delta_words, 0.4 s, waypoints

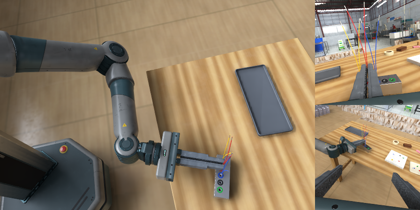R -258 455 -130, 69 57 44, 53 1 -85, 128. L 105 672 160, 98 7 -17, -17 0 -98, 4. Camera 748, -9 88 46, 100 10 0

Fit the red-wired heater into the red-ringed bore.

R right 0 tipaway 0 L down 5 tipaway 0 close 4
